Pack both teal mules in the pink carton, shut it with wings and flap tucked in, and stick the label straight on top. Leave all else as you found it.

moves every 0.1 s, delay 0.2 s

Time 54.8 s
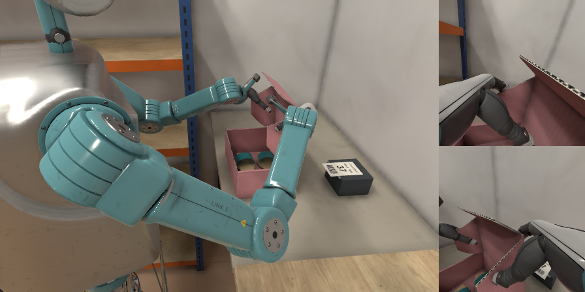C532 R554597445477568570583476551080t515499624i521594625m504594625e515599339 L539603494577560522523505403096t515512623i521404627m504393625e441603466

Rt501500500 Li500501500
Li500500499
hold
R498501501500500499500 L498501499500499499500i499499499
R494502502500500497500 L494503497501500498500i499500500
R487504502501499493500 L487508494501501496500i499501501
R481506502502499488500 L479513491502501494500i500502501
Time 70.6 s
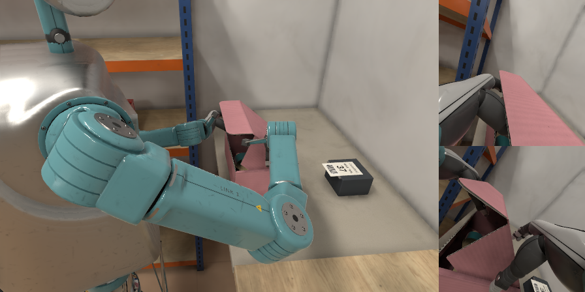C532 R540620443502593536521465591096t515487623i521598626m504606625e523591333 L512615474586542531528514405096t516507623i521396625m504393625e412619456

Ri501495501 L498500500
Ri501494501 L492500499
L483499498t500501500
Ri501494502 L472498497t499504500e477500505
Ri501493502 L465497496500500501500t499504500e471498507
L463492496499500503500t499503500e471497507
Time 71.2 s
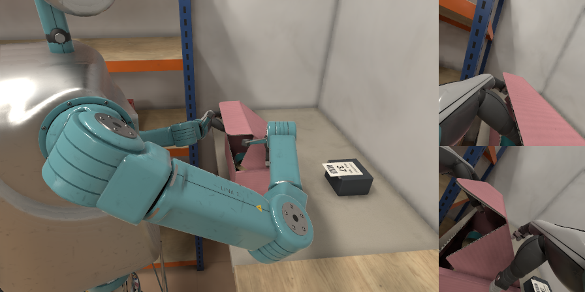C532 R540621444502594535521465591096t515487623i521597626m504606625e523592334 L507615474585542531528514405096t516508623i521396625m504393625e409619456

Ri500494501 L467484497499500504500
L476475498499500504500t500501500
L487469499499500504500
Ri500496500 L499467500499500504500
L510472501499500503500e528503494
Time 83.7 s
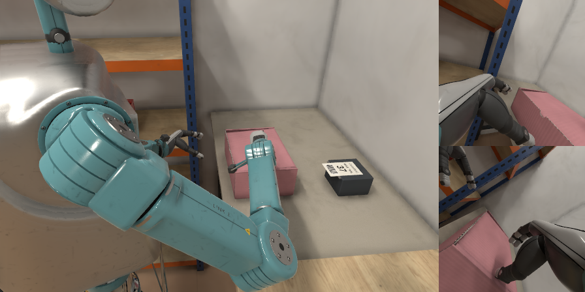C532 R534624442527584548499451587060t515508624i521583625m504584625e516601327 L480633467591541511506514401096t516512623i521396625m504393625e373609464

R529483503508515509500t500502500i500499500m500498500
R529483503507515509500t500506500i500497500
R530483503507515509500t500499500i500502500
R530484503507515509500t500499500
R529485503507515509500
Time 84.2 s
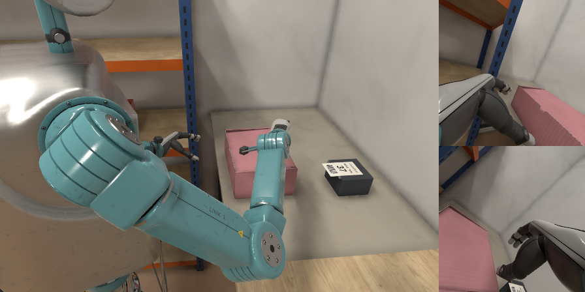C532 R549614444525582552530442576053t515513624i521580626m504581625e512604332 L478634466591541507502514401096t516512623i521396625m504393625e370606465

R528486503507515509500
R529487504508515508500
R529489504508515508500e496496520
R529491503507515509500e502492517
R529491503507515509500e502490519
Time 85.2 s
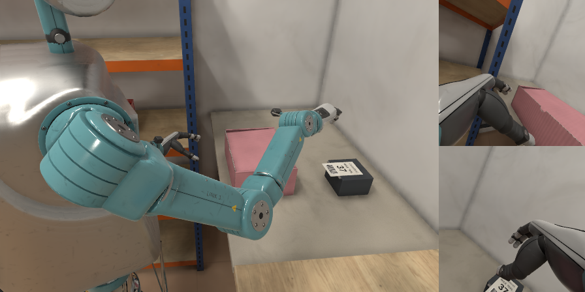C532 R580602448528576559579447531054t515512624i521581625m504581625e511598352 L478634466591541508502514401096t516512623i521396625m504393625e371607465

R519494502505511506500e509481511
R512496502503506504500e507487506
Re503494503
R501500500500501500500
hold
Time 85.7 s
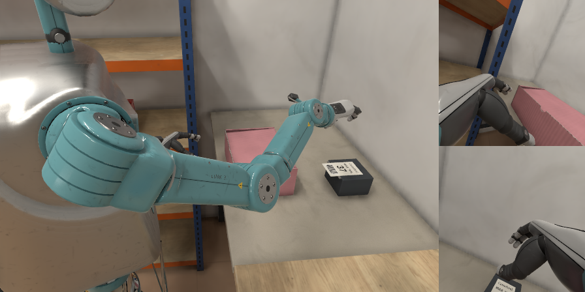C532 R592598449531573561589456508054t515512624i521581625m504581625e514589359 L478634466591541507502514401096t516512623i521396625m504393625e371607465

hold
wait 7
R500501500 L500501500
R501506500e497508504 L500506500e493510485
R501514500500500501500e494519507 L500514500e487521471
R500523500e492528509 L500522500e486529463
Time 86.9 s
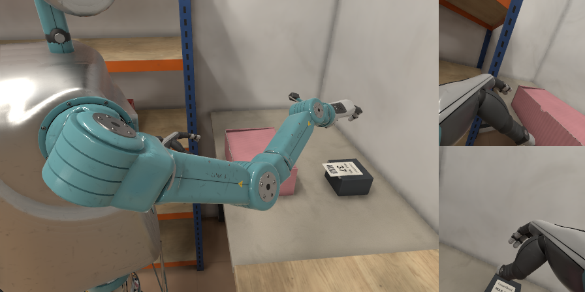C532 R592598449531573560589456508054t515512624i521581625m504581625e514589360 L478634466591541507502514401096t516512623i521396625m504393625e371607465

R500528501e491531509 L500527501500500500500e489530460
R501528500e493531508 L500527501e492528463
R500524500e495529506 L499524500e495525467
R500521500e496528505 L500521500e497523471
R500520500e496527506 L500520500e498522471
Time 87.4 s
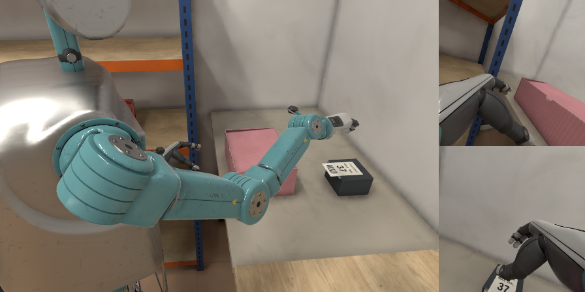C532 R592610449530574560590457508054t515512624i521581625m504581625e510602364 L478645466591541507501514401096t516512623i521396625m504393625e365620447

R500520500e496527506 L500520500e500522468
R500521500e495527507 L500521500e502521460
R500517500e495526508 L499518500e505519455
R500509500e495522509 L499510500e507515453
R499501500e495511507 Le508507463
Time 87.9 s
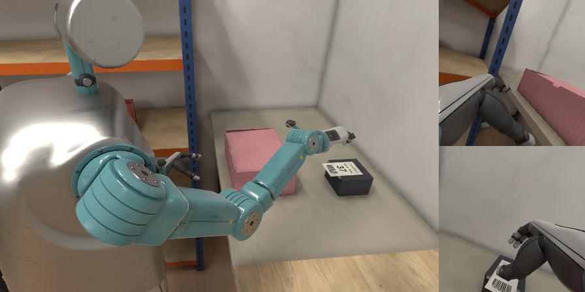C532 R592621449530574560590457508054t515512624i521581625m504581625e508617367 L478656466591541507501514401096t516512623i521396625m504393625e364631431

hold
R499499500500500499500
hold
hold
hold
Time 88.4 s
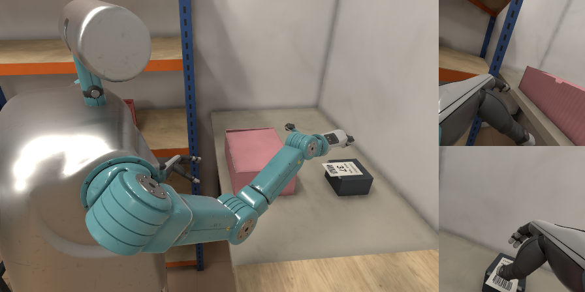C532 R592623449531573560589456508054t515512624i521581625m504581625e506622369 L478658466591541507501514401096t516512623i521396625m504393625e367635416

hold
hold
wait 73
R502506500e504500496
R504514501e508500491
R507524501e511500488
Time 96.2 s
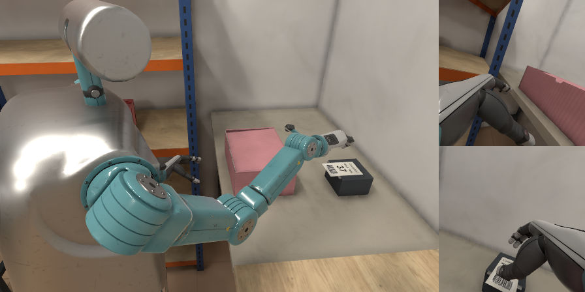C532 R592623449531573560589456508054t515512624i521581625m504581625e506622369 L478659466591541507502514401096t516512623i521396625m504393625e367635416

R508530501e512500488
R507533501e511499489
R505532501e510498491
R506526500e510495495
R509519500e509492498
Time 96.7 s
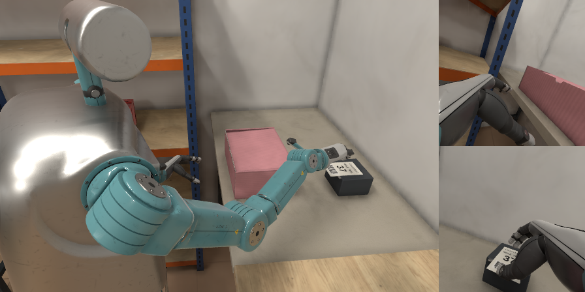C532 R596637450531574560589456508054t515512624i521581625m504581625e511622364 L478659466591541507502514401096t516512623i521396625m504393625e367635416

R510511501e509488502
R511506501e509487504
R507502500500500501500e506491503
hold
hold
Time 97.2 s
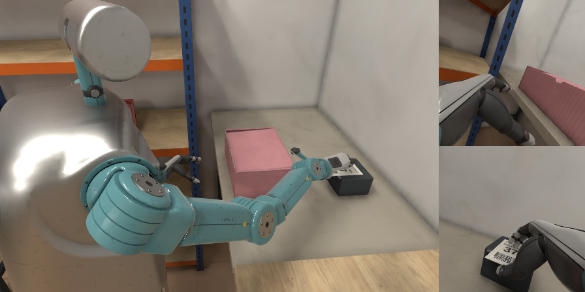C532 R600645450531573560589456508054t515512624i521581625m504581625e516617364 L478659466591541507502514401096t516512623i521396625m504393625e367635416

R500499500t500501500i500499500
R500497500t500505500i500495500m500495500
R499494500
R498492500t500505500i500495500m500495500e504500495
R498493500t500504500i500495500m500495500e505500494
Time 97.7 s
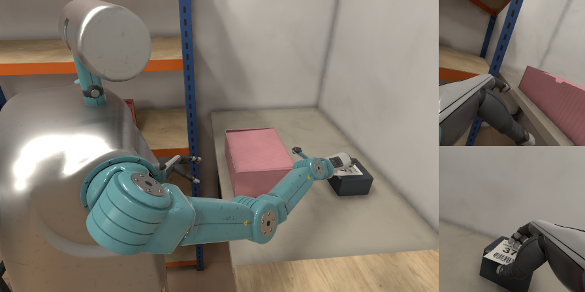C532 R601644450531574560590456508049t515514624i521579626m504579625e517617364 L478659466591541507502514401096t516512623i521396625m504393625e367635416

R498495500t500504500i500495500m500495500e504500495
R498499500t500504500i500495500m500495500e502501496
R497500500t500504500i500495500m500495500e502501496
R497501499t500504500i500495500m500495500e502501496
R497500499t500504500i500494500m500495500
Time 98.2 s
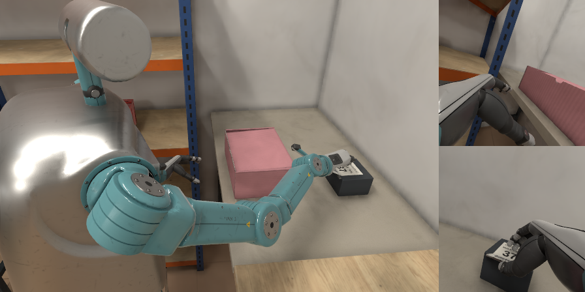C532 R599641450531574560590456508036t515520624i521571626m504571625e518617361 L478659466591541507502514401096t516512623i521396625m504393625e367635416

R497500500t500505500i500494500m500495500
R497500500t500505500i500494500m500495500
R498500500t500505500i500494500m500495500
R498500500t500505500i500494500m500495500
R497500500t499505500i500494500m500495500
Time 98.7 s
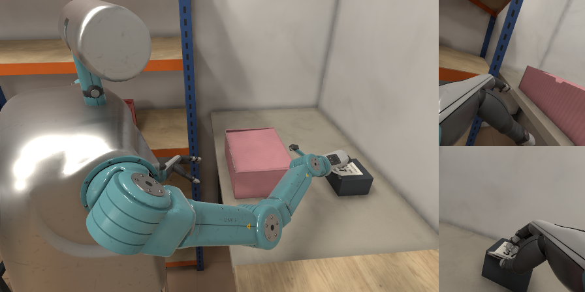C532 R598641450531574560590456508021t516527625i521562626m504564625e518618360 L478659466591541507502514401096t516512623i521396625m504393625e367635416

R497501500t499505500i500494500m500495500
R498501500t500505500i500494500m500495500
R499500500t500506500i500494500m500495500
R499498500t500506500m500495500
R500494500t500506499m500499499
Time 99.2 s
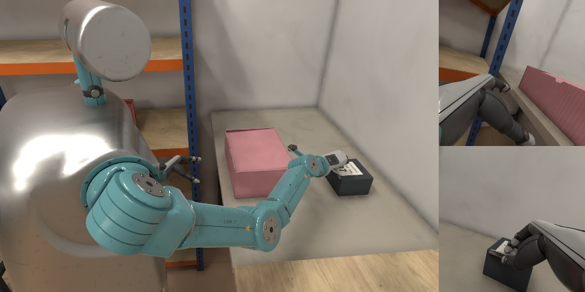C532 R597642450531574560590457508006t515534625i521554626m504556626e518619359 L478659466591541507502514401096t516512623i521396625m504393625e367635416

R502489500t500505498i499495498m500496498
R504479500t502515494i498488495m500493496
R504472500t503524489i498481491m501490495
R503465501500500499500t504527487i498481490m501491495
R502462501t503523490i499482492m501493497
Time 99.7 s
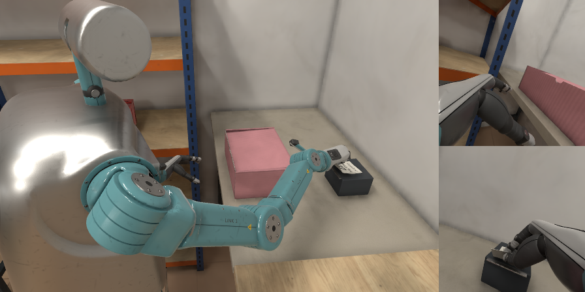C532 R598635450531574560590456508000t515539624i520549625m504553624e519618359 L478659466591541507502514401096t516512623i521396625m504393625e367635416

R496457503500500497500t502517493i499486494m500495498e509490498
R488454504501500495500e506493499
R478458507501500493500i498487494
R470465509501500492500t503519493i498489495
R460480513500500492500t503521492i497489495
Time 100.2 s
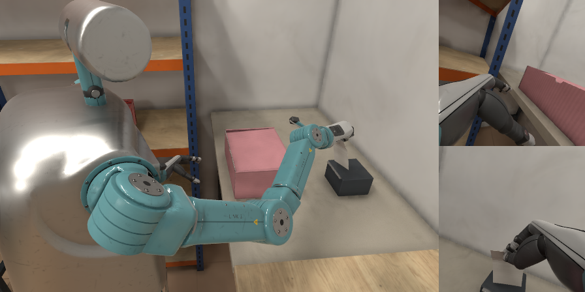C532 R595614451535571561587451507000t515539624i521547624m505552625e523613358 L478659466591541507502514401096t516512623i521396625m504393625e367635416

R452493516501499492500t504525489i496490495m500493496
R447501517501500491500t505528487i496489494m500492496e484517503
R445503517501500490500t506529486i496488493e488512502
R445504517501500491500i499485493e493505503
R444505518501499491500t508526488i500482491e498499505
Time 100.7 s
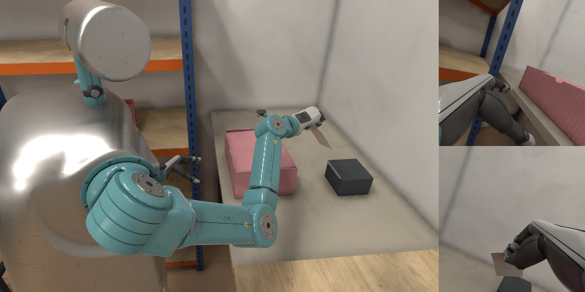C532 R572606458545564562578438507000t513539623i520547624m504552625e517619361 L478659466591541507502514401096t516512623i521396625m504393625e367635416

R444505518501499491500e501493509
R446505518500500491500e500488514
R449504516500500492500e499484518
R454504514500500493500e499482519
R466503511500500495500t507523489i499484492m501493496e500484516
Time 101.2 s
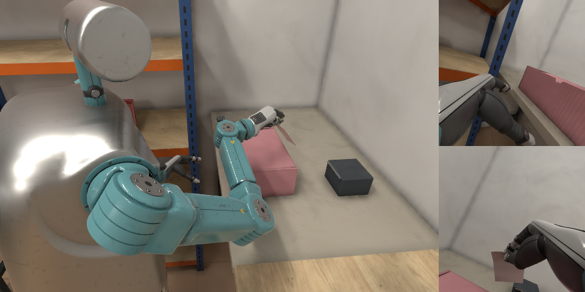C532 R544608468555555563567426506000t513540623i520548625m504552625e515618365 L478659466591541507502514401096t516512623i521396625m504393625e367635416

R480502507500500497500t507526488i499482491m501492496e500487512
R491502503t507523489i499484492m500493496e501493505
Rt506518493i499488494m500494497
hold
Rm501495497
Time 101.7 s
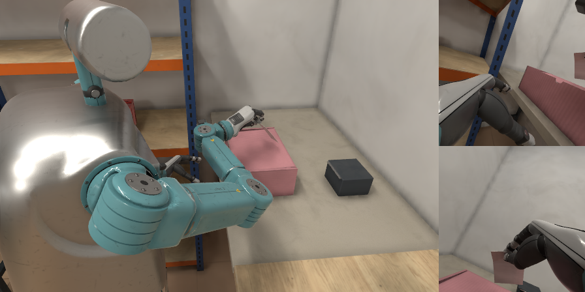C532 R531610471559550563562421505000t514540623i521548625m504552625e514611372 L478659466591541507502514401096t516512623i521396625m504393625e367635416

Rt507518493
hold
hold
hold
hold
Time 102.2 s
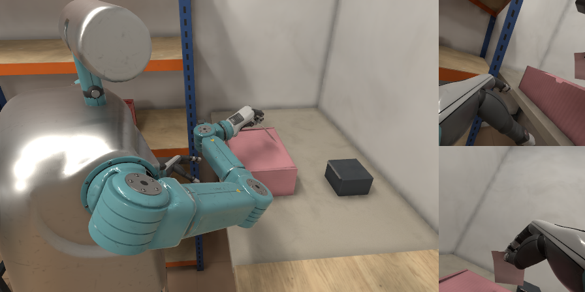C532 R531610472559551563562422506000t513540623i518549625m505552624e515611372 L478659466591541507502514401096t516512623i521396625m504393625e367635416

hold
hold
hold
hold
hold
hold
hold
hold
hold
hold
hold
hold
hold
hold
hold
Rt508518493i501486494m500496498
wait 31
R499502500507502500500e498499502
R499504500513504501500t508519492e495499505
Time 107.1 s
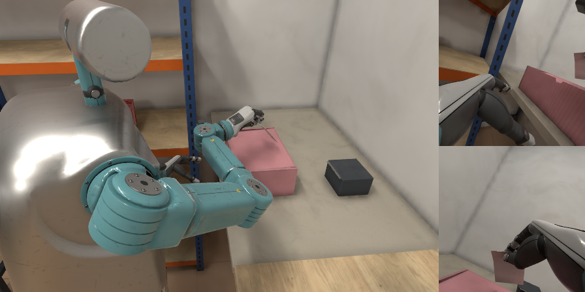C532 R531610472559551563562422506000t514540623i519548625m505552624e515611372 L478659466591541507502514401096t516512623i521396625m504393625e367635416

R499505500516505502500e490503507
R499507500516505502500e487508507
R496514500511503501500e486510505
R495521499505502501500e488510502
R493522499501501503500
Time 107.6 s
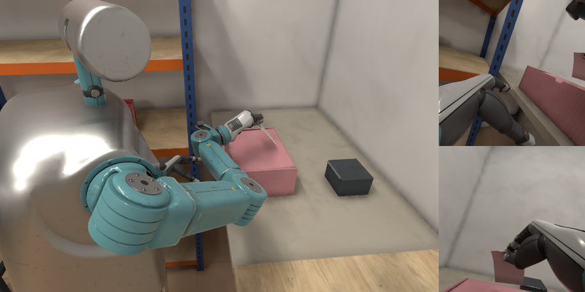C532 R531611472562538569563424486000t514540623i519548625m505552624e511612374 L478659466591541507502514401096t516512623i521396625m504393625e367635416

R492522499500500506500
R493519500499500510500
R494517500499500513500
R495515500498500515500
R497513500498500516500e501500500
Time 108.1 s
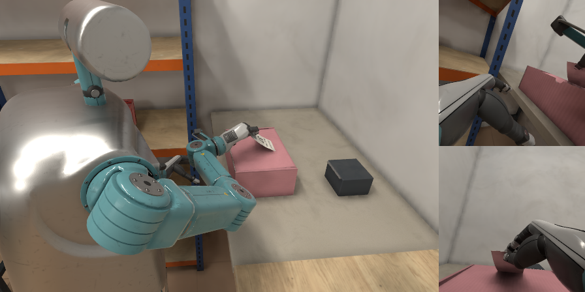C532 R527622471560541569569430481000t514540623i519549625m505552624e506617375 L478659466591541507502514401096t516512623i521396625m504393625e367635416

R498511500499500516500e506494501
R499509500499500514500t508520492i500485493e508492501
R500506499499500509500t508519492i500486493e505494500
hold
Rt508520492m500495498
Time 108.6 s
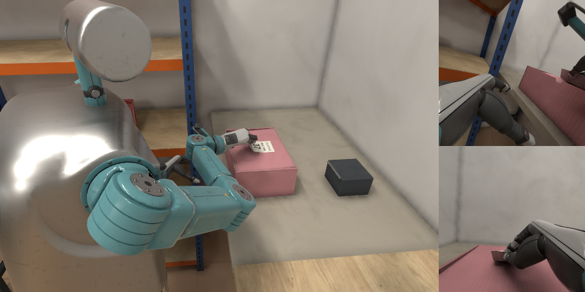C532 R525629471547557568585451483000t514540623i520549625m505553625e506617375 L478659466591541507502514401096t516512623i521396625m504393625e367635416

R499500500t507518492i499487494
hold
Ri498488495
Rt506518493i495493497
hold
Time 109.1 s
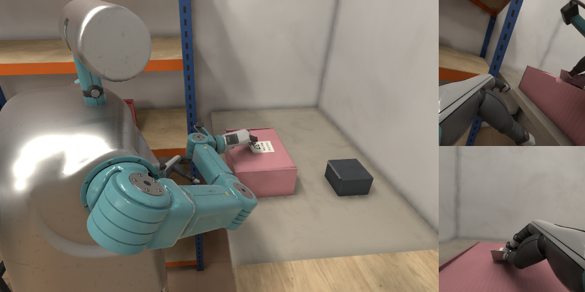C532 R525630471545558568587453483000t517540623i525548625m505553625e507616375 L478659466591541507502514401096t516512623i521396625m504393625e367635416

Ri497488495
Ri498484493m500493497
Rt506520491i498481491m500492496
Rt506523489i499480490m500491496
Rt506525488i498480490
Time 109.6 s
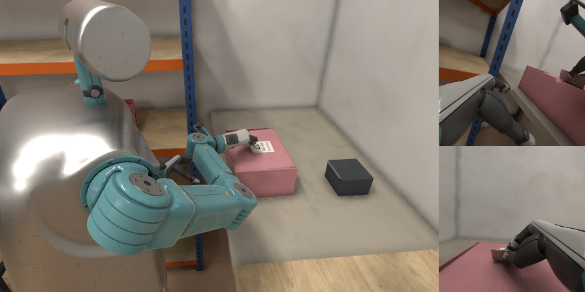C532 R525630471545558568587453483000t516541623i520550625m504554625e507616375 L478659466591541507502514401096t516512623i521396625m504393625e367635416

Rt506522490i498483492m501493497
Rt506524489i498482491m501493496
Rt506525488i497481491m501492496
Ri498480490m500491495
hold
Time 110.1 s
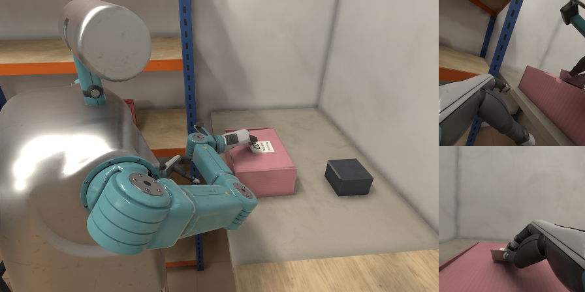C532 R525630471545558568587453483000t516541623i521549625m504553625e507616375 L478659466591541507502514401096t516512623i521396625m504393625e367635416

Rt505518492i498486494m500494497
R500500500t505517493i498487494m501496498
Ri499485493
Ri501483492
Ri501485493
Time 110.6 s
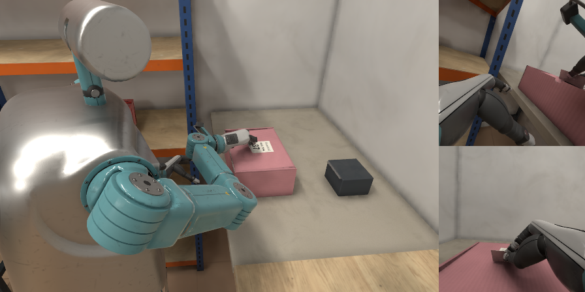C532 R525630471545558568587453483000t515540624i518549625m504553625e506616375 L478659466591541507502514401096t516512623i521396625m504393625e367635416

Ri499488495m500495498
Ri498488495
hold
Rt503518492i496492496
Rt503518493i497489495
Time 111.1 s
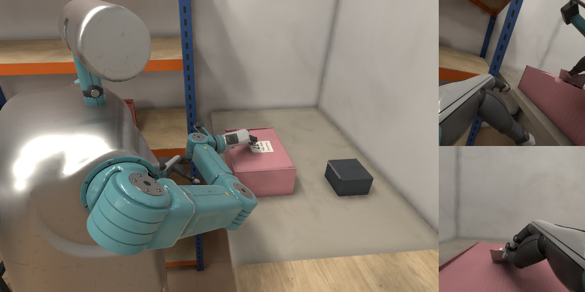C532 R525630471545558568587453483000t517540624i523548625m504553625e507616375 L478659466591541507502514401096t516512623i521396625m504393625e367635416

Ri498488495
hold
Ri499487494
Ri498489495
Rt503517493i498490496m500496498
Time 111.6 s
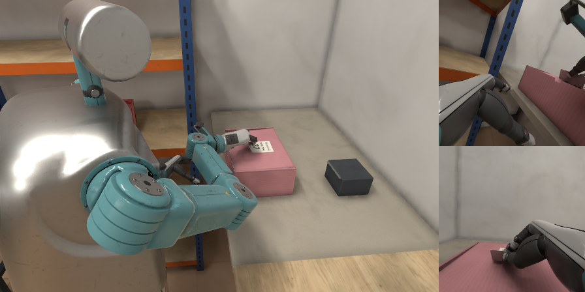C532 R525630471545558568587453483000t516539624i522548625m504553625e507616375 L478659466591541507502514401096t516512623i521396625m504393625e367635416

R506499499499498504500t502509497i500495498m500498499
R513496498499496510500t500499500i501499500m501500500e519490492
R518495498498495514500t500498500i501500500m500501500e526483490
R517497499497494516500t500499500i501501501m500503501e525482491
R515500501497493516500t500500499i500502500m500504500e522482491
